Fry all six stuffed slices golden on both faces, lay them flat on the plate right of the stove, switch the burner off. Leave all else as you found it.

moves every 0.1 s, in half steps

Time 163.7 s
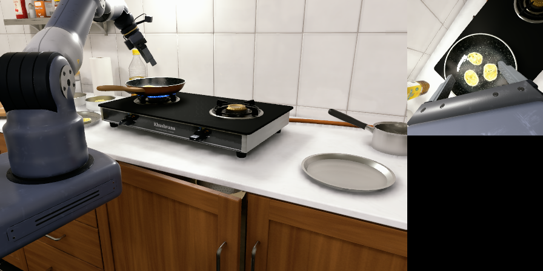C519 R449537574547587518536500407104e423482478

hold
hold
hold
hold
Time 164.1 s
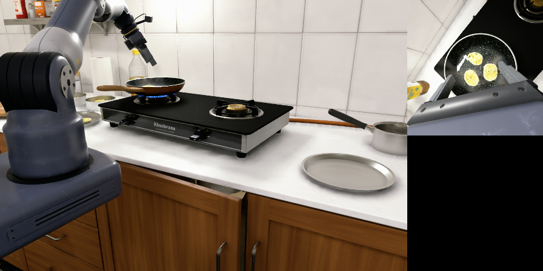C519 R449537574547587518536500407104e423482478

hold
hold
hold
hold
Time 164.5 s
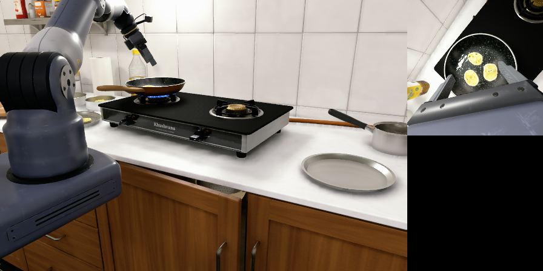C519 R449537574547587518536500407104e423482478

hold
hold
hold
hold
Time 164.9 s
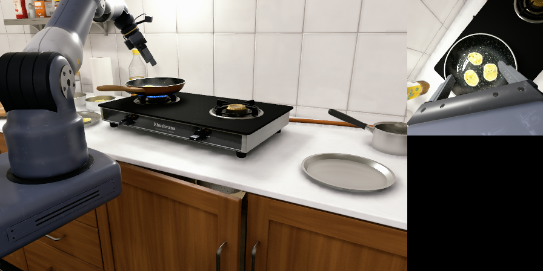C519 R449537574547587518536500407104e423482478

hold
hold
hold
hold
